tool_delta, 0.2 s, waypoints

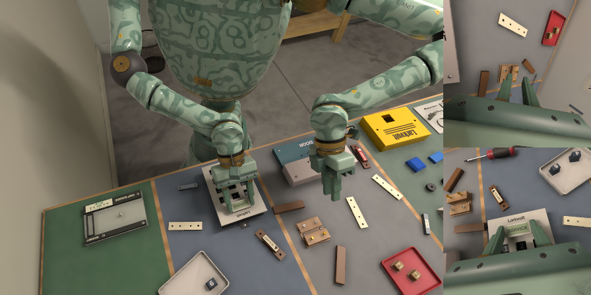R 49 678 278, 19 80 -57, -95 -1 -33, 52. L 278 617 282, 18 82 -54, 26 -57 -78, 21. Base. Camera 738, 0 83 56, 100 0 0

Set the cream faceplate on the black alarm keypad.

R497500503500500500490 B500500500
